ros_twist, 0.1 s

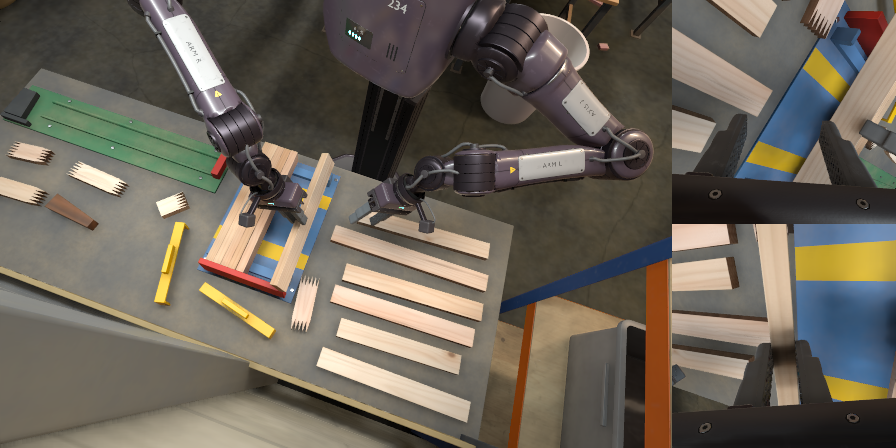R 443 36 137, -12 41 -90, 27 -86 -43, 18. L 355 165 146, 44 -38 -81, 62 -53 58, 59. Base. Camera 699 261 933, -35 -17 -92, -57 82 6

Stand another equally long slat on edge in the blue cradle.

right_twist: {linear: {x: -0.001, y: -0.066, z: -0.013}, angular: {x: -0.44, y: -0.15, z: -0.04}}
right_gripper: {position: 0.000}
left_twist: {linear: {x: -0.051, y: 0.040, z: -0.009}, angular: {x: 0.22, y: 0.44, z: 0.72}}
left_gripper: {position: 0.059}
cmd_vel: {linear: {x: 0.000, y: 0.000}, angular: {z: 0.00}}
